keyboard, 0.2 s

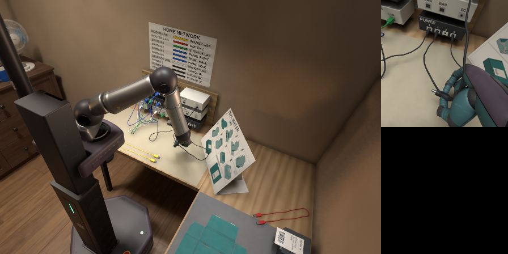R 1 919 913, -39 92 10, 57 15 80, 0, tips 18 35 106, 19 56 109, 6 46 62, -10 43 56, -22 42 51. Base. Camera 997, 6 64 76, 100 -9 0

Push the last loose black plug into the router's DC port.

> d9 r18 s2 k2 e8 j2 x1 thumb 0 -2 1 index 0 2 1
